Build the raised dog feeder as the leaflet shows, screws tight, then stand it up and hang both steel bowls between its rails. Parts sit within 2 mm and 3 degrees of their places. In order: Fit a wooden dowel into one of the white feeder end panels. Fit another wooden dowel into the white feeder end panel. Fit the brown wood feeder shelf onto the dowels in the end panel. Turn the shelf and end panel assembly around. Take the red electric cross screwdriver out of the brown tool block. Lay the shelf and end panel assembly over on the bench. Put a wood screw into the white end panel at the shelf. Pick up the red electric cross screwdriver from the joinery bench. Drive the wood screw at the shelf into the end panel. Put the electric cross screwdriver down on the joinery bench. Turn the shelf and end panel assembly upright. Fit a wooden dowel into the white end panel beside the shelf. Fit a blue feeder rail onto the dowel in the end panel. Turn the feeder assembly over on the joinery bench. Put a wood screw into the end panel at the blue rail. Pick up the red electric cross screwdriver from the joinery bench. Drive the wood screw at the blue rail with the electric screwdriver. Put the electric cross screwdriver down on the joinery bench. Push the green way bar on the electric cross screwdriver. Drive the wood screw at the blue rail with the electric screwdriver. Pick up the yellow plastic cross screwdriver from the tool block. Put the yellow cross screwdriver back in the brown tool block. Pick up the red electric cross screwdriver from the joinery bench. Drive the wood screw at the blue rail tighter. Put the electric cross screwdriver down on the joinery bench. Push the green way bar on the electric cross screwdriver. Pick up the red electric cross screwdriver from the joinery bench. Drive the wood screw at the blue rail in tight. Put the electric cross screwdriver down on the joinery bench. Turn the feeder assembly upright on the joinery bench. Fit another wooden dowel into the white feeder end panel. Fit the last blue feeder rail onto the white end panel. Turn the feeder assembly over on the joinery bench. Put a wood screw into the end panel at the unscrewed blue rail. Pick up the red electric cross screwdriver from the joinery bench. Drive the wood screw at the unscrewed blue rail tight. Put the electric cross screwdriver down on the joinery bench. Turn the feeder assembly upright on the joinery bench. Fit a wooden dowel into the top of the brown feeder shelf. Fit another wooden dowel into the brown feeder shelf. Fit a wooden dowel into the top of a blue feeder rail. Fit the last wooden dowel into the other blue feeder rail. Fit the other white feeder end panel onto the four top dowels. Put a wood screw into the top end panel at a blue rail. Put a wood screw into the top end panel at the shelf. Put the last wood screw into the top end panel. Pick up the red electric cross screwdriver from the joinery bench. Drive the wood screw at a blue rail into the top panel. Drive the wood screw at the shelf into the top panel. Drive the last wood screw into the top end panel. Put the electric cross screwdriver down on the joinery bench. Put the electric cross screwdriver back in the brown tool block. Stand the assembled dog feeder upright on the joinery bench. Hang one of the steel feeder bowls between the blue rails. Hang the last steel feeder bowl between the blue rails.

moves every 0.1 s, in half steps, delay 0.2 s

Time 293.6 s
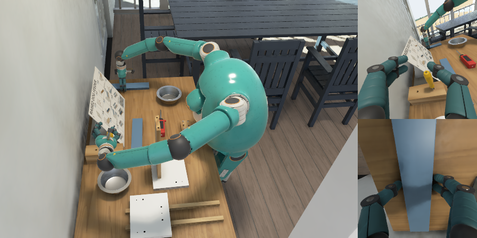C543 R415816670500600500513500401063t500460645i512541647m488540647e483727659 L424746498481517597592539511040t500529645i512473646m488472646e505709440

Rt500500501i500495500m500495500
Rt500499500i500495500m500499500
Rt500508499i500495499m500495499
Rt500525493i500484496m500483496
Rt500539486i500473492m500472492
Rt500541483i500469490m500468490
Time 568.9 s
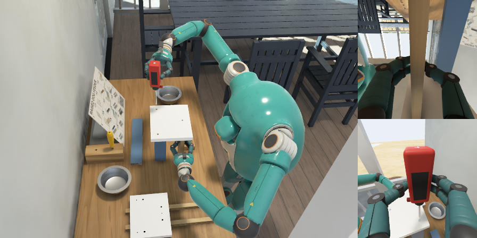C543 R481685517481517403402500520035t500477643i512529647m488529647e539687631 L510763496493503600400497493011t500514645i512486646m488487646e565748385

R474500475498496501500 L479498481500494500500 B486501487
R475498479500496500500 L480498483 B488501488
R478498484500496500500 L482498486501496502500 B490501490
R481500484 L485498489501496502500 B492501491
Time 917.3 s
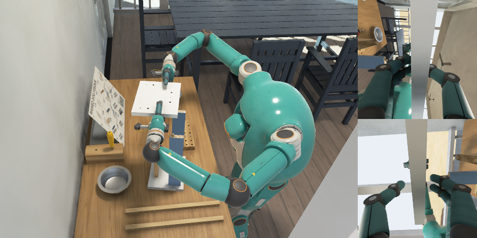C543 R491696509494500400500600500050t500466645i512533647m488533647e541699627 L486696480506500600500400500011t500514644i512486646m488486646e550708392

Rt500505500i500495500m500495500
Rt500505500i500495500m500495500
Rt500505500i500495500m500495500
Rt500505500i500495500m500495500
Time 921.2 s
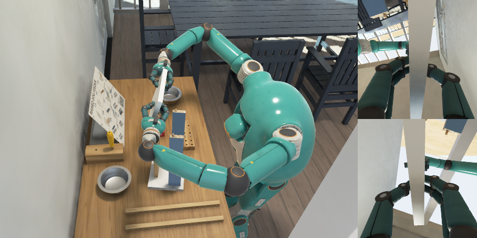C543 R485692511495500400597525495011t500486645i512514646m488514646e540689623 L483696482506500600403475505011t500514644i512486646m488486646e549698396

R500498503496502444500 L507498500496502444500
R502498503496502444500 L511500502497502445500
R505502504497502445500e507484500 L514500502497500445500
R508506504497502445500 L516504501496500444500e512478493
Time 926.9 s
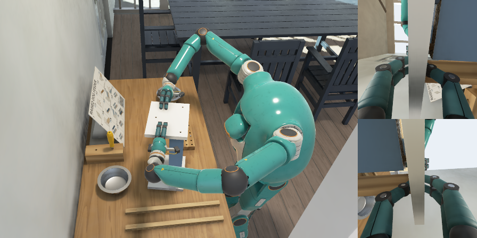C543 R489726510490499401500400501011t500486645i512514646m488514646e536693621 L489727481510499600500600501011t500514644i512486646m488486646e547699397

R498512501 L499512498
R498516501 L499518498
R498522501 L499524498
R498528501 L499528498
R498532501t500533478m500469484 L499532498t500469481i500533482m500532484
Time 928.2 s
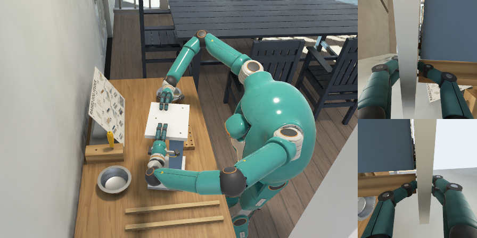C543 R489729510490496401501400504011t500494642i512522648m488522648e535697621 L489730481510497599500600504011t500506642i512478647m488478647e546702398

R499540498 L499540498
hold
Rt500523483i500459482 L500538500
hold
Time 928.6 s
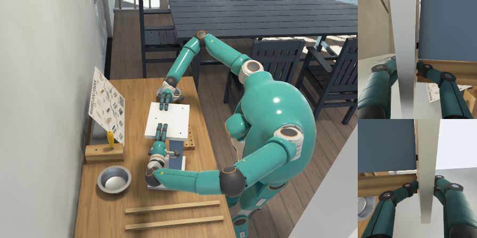C543 R489730510490495401501400505011t500497641i512525648m488525648e535697621 L489731481510496599500600504011t500504641i512476648m488476648e546702398

hold
R499538498 L500538500
R499540498 L500540500
R499542498 L500542500
R499546498 L500544500
R499546498 L500544500
R499546498i500458481m500458481 L500544500t500478483i500541481m500541482
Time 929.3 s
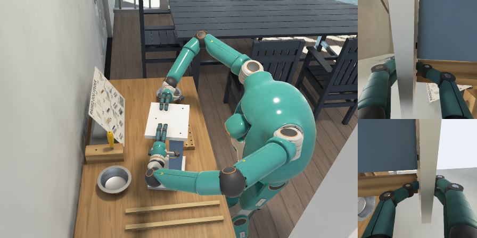C543 R489730511490495401501400505011t500497640i512526649m488525649e535698621 L489731481510496599499600504011t500503641i512475648m488475648e546703398

hold
R498544497
Rt500520485
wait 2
R499538498t500511493i500476493m500476493 L500538500t500489493i500523494m500522494
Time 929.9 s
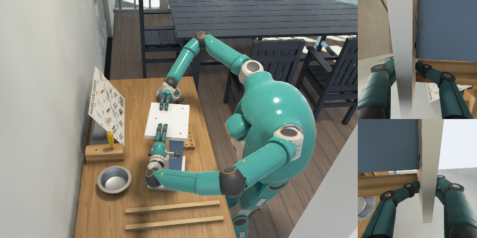C543 R489731511490495401501400505011t500499640i512527649m488527649e534698621 L489731481510496599499600504011t500502640i512474648m488474648e546703398

R499532498t500499500i500499500m500499500 L500532500t500499500i500501500m500501500
R498520497t500498500i500501500m500501500 L500520500489500498500t500502500i500499500m500499500
R498500494t500495501i500499499m500499499 L500502503t500505501i500501499m500501499
R498482494t500494501i500497499m500497499 L501486504t500506501i500503499m500503499
R500478497t500485503i500500498m500500498 L501482504t500515503i500499499m500499499
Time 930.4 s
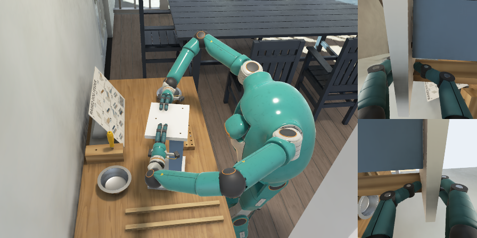C543 R489732511490498401500400502019t500499639i512535650m488535650e535698621 L489733480510499600500600501018t500502640i512467649m488467649e546703397

R502484499t500474505i500507498m500507498 L500488500t500525504i500493498m500492498
R502492499t500472504i500503498m500503498 L500494500t500528503i500496498m500496498
R500504507t500478502i500499499m500499499e500492497 L497506490t500521502i500500499m500500499
R500510520t500492501 L496510478t500508501
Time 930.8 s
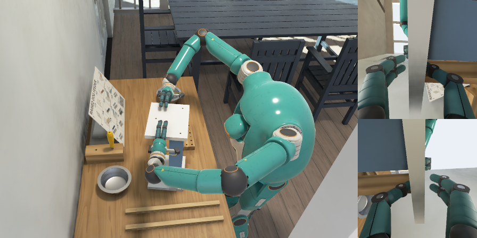C543 R489727510490499401500400501040t500478644i512535648m488535647e536695622 L489728481510501600499600499039t500522644i512466648m488466647e547699397

R502508540t500500501i500497500m500497500 L494508458t500500501i500502500
R505506561 L492504439
R509506573t500502500 L492506429t500498500m500501500
R508506571 L491508430t500499500
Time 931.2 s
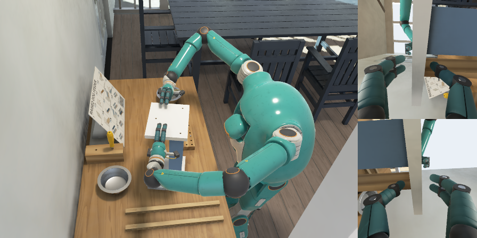C543 R490727517490499401500400501050t500465645i512533647m488533647e539693624 L489728474510501600500600499051t500535645i512467647m488467647e549699395

R503506555 L493508446e500506500
R502508536 L494506465
R500506517 L497504485
L499508496
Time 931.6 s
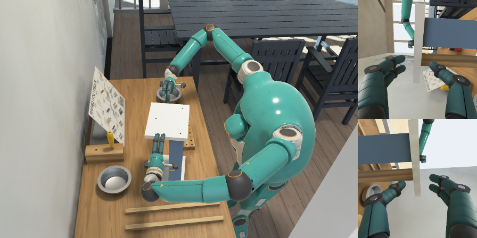C543 R491726530490499401500400501048t500467645i512533647m488533647e548692630 L487728461510501600500600499049t500533645i512467647m488468647e550700393

hold
hold
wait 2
R498506501 L498508501
R497508500 L496510501
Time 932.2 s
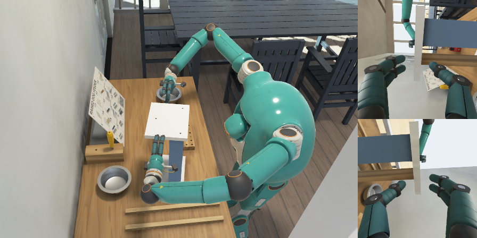C543 R491727531490499401500400501048t500467645i512533647m488533647e549692631 L487728459510501600500600499049t500533645i512467647m488468647e551700393

R499508498
hold
hold
hold
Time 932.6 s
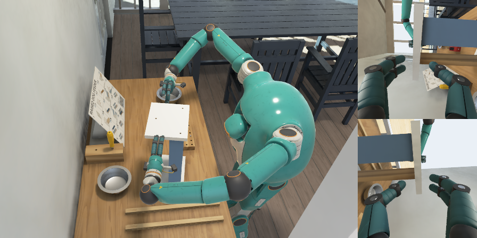C543 R491728531490499401500400501048t500467645i512533647m488533647e548692631 L487729460510501600500600499049t500533645i512467647m488468647e550701394

Rt500496502i500503501m500503501
Rt500485504i500514503m500515503
Rt500471503i500529502m500529502
Rt500467500i500532500m500531500
Rt500472496i500527497m500527497
Ri500516497m500516497
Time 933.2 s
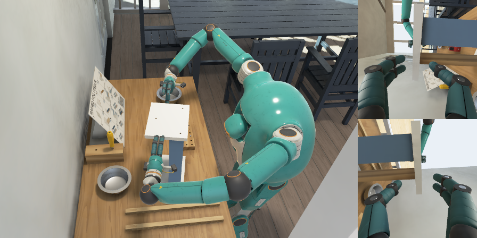C543 R491728531490500401500400500089t500446650i512552650m488553650e548692631 L487729460510501600500600499049t500533645i512467647m488468647e550701394

hold
Ri500503499
R498502501t500501500i500500499m500500499
R497500512502502503500t500510500i500491500m500491500
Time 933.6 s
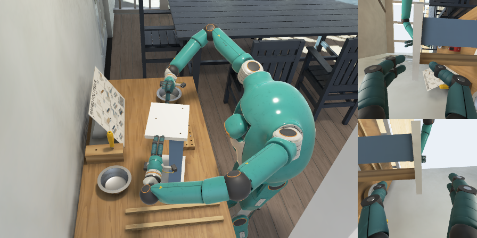C543 R491728531490500401500400500126t500426646i512573647m488573647e548692631 L487729460510501600500600499049t500533645i512467647m488468647e550701394

R492496530507504510500t500513500i500489500m500489500
R485490558515510521500t500511500i500489500m500489500
R478486585521516532500t500508499i500490499m500490499
R476484602526518538500t500506499i500490499m500490499
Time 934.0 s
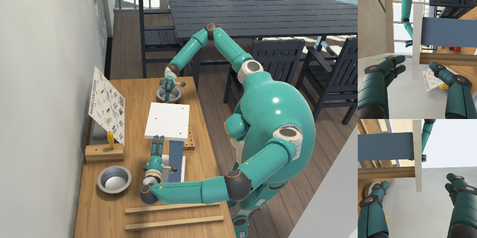C543 R490728534488502401503400498114t500434646i512565647m488565647e550691632 L487729459510501600500600499049t500533645i512467647m488468647e550701394

R474482611530518540500t500506500i500489500m500489500
R479488607530518538500t500506500i500488500m500488500
R489498600530514535500t500507500i500488495m500488495
R513522582533504525500t500508500i500488491m500488491
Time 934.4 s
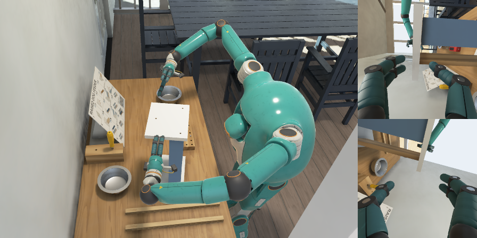C543 R485724555474514405528407478093t500443645i512553646m488553646e565689639 L487729460510501600500600499049t500533645i512467647m488468647e550701394

R541548562537494513500t500508500i500487485m500487485
R562568547540488503500t500508496i500488488m500488488
R573578536542482499500t500509493i500489493m500489493
R576584533544480495500t500509490i500490498m500490498e542510509
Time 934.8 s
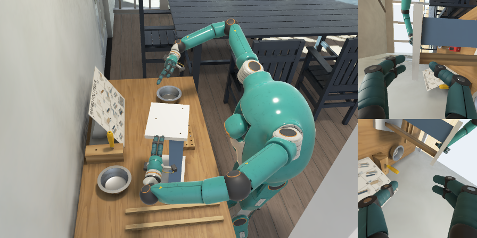C543 R487729574466531411544422455067t500452646i512536638m488536638e577690643 L487729460510501600500600499049t500533645i512467647m488468647e550701394

R578584532544482495500t500512487i500488499m500487499
R578584532544480495500t500511491i500488500m500488500
R579584534544480495500t500508495i500495500m500495500
R579584534544482495500t500506498i500495500m500496500
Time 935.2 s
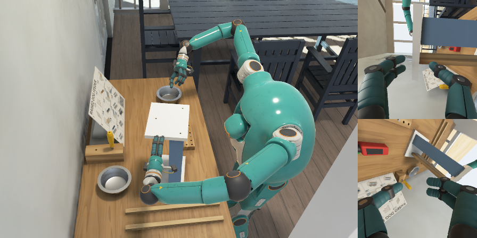C543 R503747582477558422550438440041t500465635i512523631m488523631e587692645 L487729460510501600500600499049t500533645i512467647m488468647e550701394

R578584532544482495500t500505500
R574584530544480495500t500509500
R565584524545480497500
R536582506543478498500t500506500m500499500
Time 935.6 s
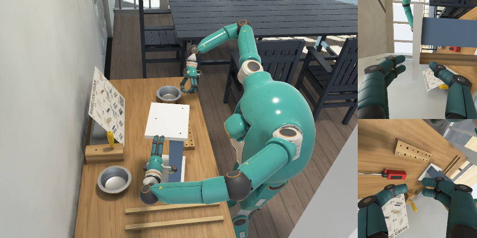C543 R521766589488580442558458430024t500474629i512515631m488515631e594692645 L487729460510501600500600499049t500533645i512467647m488468647e550701394

R500580483543476498500t500505500
R464576462542474499500t500502500
R441572447542472499500t500503497i500497498m500496498e325526465
R438564446536476501500t500501499i500499500m500499500e334524446 L500500500
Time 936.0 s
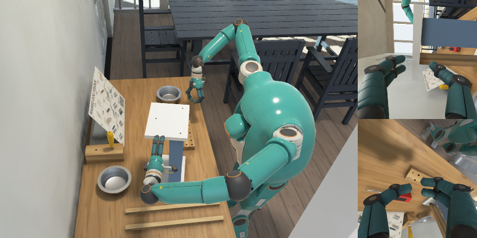C543 R529784591497595469569479430015t500482630i512514631m488514631e585691644 L487729460510501600500600499049t500533645i512467647m488468647e550701394

R449548458528482501500t500501500i500501500m500501500e375522445
R467534472521488502500t500501501i500501501m500502501e416520457
R480520483511492502500e453512473
R491512492506496501500
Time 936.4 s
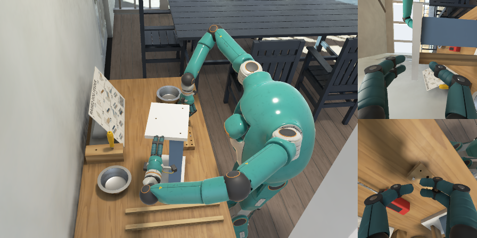C543 R518798581501600494580496441012t500484629i512513630m488513630e552696635 L486729459510501600501600499049t500533645i512467647m488468647e550701394

R495502496503498500500
R499500498
hold
hold
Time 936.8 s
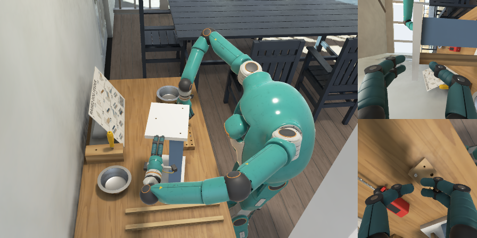C543 R515801579500600500583500444012t500485629i512514631m488514631e546698631 L487729460510501600500600499049t500533645i512467647m488468647e550701393

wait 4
R500498500
R501496502
hold
hold
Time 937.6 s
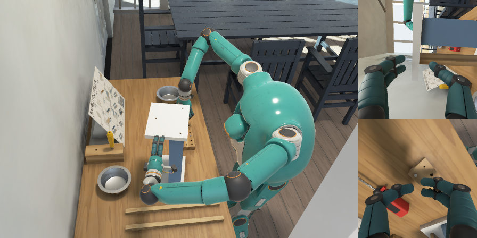C543 R515801579500600500583500444012t500485629i512514631m488514631e546698631 L487729460510501600500600499049t500533645i512467647m488468647e550701393

R499502498
R500508500
R500514500
R500526503
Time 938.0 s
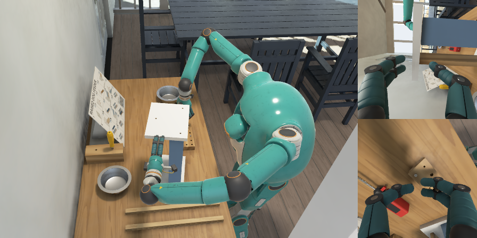C543 R515801579500600500583500444012t500485629i512514631m488514631e546698631 L487729460510501600500600499049t500533645i512467647m488468647e550701393

R498534504
R500534503500498500500
R500530503
R498522501
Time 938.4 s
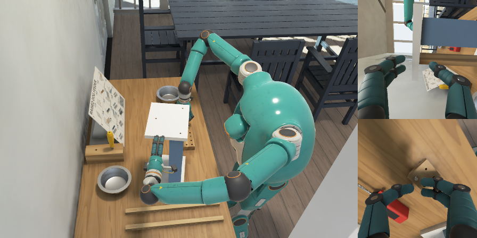C543 R515807579500600500583500444012t500485629i512514631m488514631e544700630 L487729460510501600500600499049t500533645i512467647m488468647e550701393

R500516500
R500508500
R500504500
R500502500
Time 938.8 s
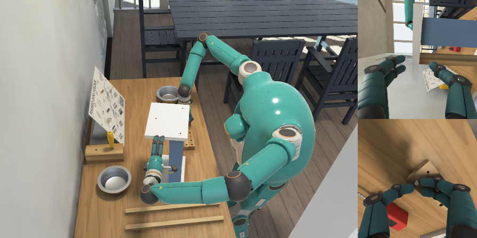C543 R515811579500600500583500444012t500485629i512514631m488514631e542703629 L487729460510501600500600499049t500533645i512467647m488468647e550701393

hold
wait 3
R501502502
R500504503
hold
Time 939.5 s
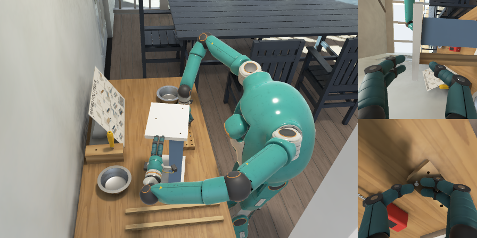C543 R515812579500600500583500444012t500485629i512514631m488514631e542704629 L487729460510501600500600499049t500533645i512467647m488468647e550701393

R500504500
hold
hold
R500502500
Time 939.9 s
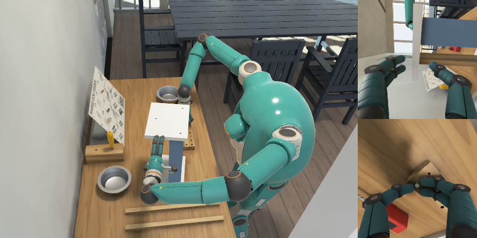C543 R514812580500600500583500444012t500485629i512514631m488514631e542704629 L487729460510501600500600499049t500533645i512467647m488468647e550701393

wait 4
R500502500
Ri500501500
hold
hold
Rt500505500i500495500m500495500
hold
hold
Rt500504500i500495500m500495500
Rt500501500i500495500m500496500
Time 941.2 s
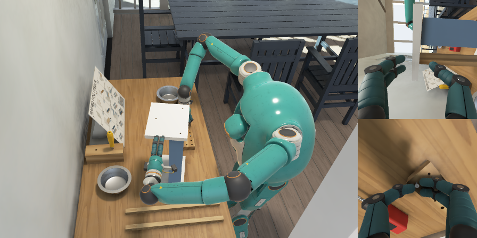C543 R515813580500600500583500444005t500488629i512511630m488511630e542704629 L487729460510501600500600499049t500533645i512467647m488468647e550701393

Rt500498500i500501500m500496500
Rt500500499i500499499m500501500
Rt500503498i500499499m500500499
hold
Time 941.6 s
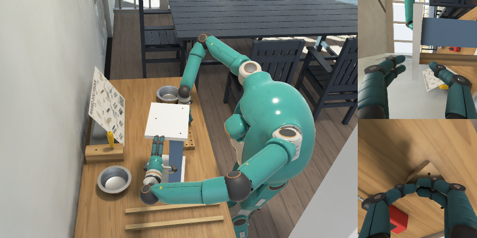C543 R515813580500600500583500444001t500489629i512508630m488506630e542704629 L487729460510501600500600499049t500533645i512467647m488468647e550701393

Ri500498499
Rt500501500i500498500
hold
hold
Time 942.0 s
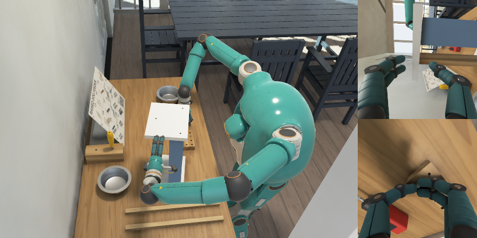C543 R514813580500600500583500444000t500491628i512509630m488506629e542704629 L487729460510501600500600499049t500533645i512467647m488468647e550701393

hold
R500500500
R500498500
R500496500
R500494500
R500492500
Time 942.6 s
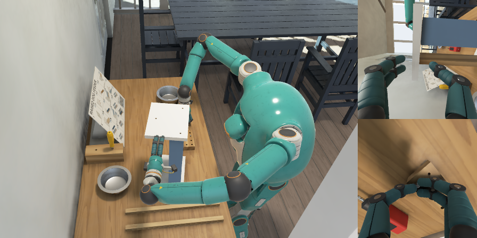C543 R515813580500600500583500444000t500490629i512508631m488506629e542704629 L487729460510501600500600499049t500533645i512467647m488468647e550701393

R500488500
R500486500
R500490500
R499494498
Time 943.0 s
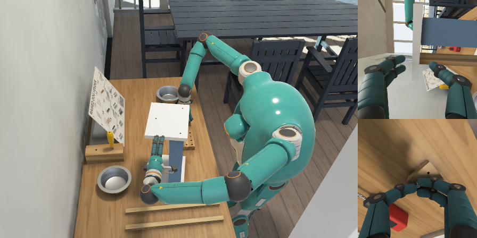C543 R515811580500600500583500444000t500490629i512508631m488506629e542703629 L487729460510501600500600499049t500533645i512467647m488468647e550701393

hold
hold
hold
hold
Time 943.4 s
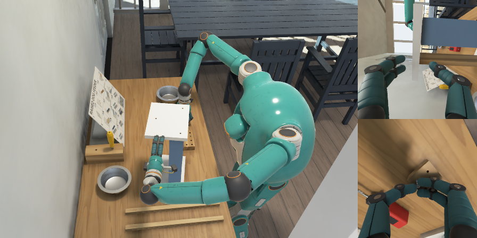C543 R515809580500600500583500444000t500490629i512508631m488506629e543702630 L487729460510501600500600499049t500533645i512467647m488468647e550701393

R500498500
R500494500
R500490500
R500490500
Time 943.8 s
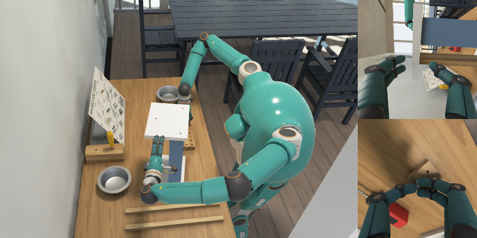C543 R515809580500600500583500444000t500490629i512508631m488506629e543702630 L487729460510501600500600499049t500533645i512467647m488468647e550701393

R500494500
R500496500
hold
hold
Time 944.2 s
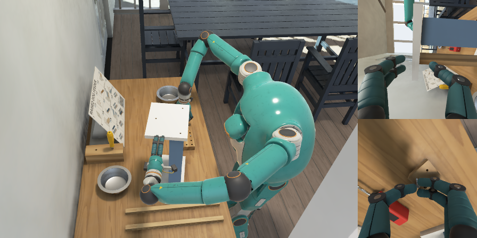C543 R515807580500600500583500444000t500490629i512508631m488506629e544702630 L487729460510501600500600499049t500533645i512467647m488468647e550701393

hold
Rt500501500i500497498
hold
hold
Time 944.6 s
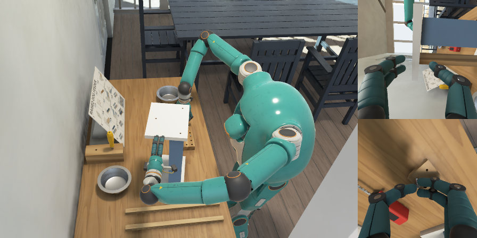C543 R515807580500600500583500444000t500490629i512508631m488506629e544701630 L487729460510501600500600499049t500533645i512467647m488468647e550701393

R500496500
R500492500e502490499
R500484500
R500478500
